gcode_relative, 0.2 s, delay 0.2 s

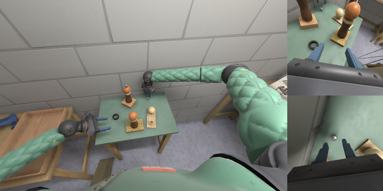R 741 -142 69, 0 0 -100, -78 -62 0, 42. L 478 178 142, 28 -77 -57, -94 -34 0, 65. Head -9 49. Camera 139 -9 789, 64 -10 -76, -15 -99 0

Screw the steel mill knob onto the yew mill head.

T1 G91 G1 X1.6 Y-0.3 Z-24.8
T2 G91 G1 X0.0 Y-0.1 Z0.0
